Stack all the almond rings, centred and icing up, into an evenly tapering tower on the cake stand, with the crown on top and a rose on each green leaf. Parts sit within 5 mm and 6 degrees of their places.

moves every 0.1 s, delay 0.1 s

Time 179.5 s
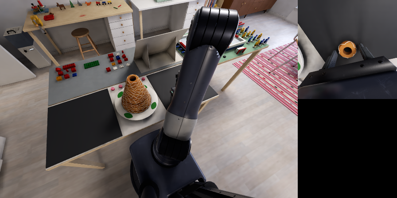C557 R549673360500600500592500540069e538539322

hold
R500500500500500500497
hold
hold
R500499500500500500497
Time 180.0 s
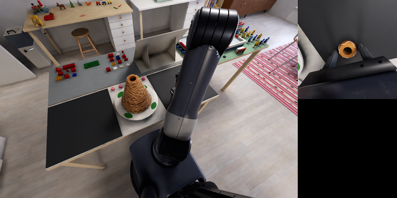C557 R549673360500600500592500540066e538539322

hold
R500499500500500500497
hold
R500500499500500500497
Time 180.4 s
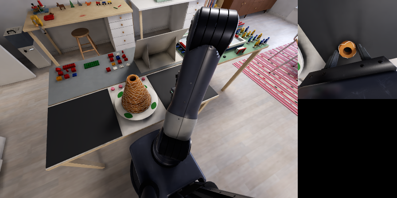C557 R549673360500600500592500540060e538539322

hold
R500500499500500500497
hold
R500500500500500500497
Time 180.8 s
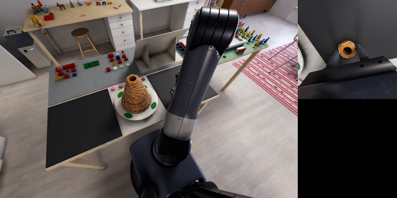C557 R549673360500600500592500540054e538539322

hold
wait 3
R500492500
R500484500
R500479499
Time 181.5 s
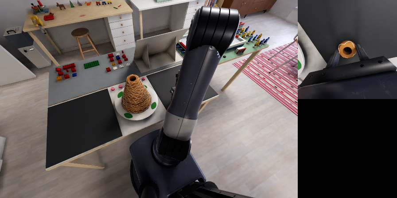C557 R549670360500600500592500540054e537538321

R500478499501500499500
R501480500
R500484500
R500491500
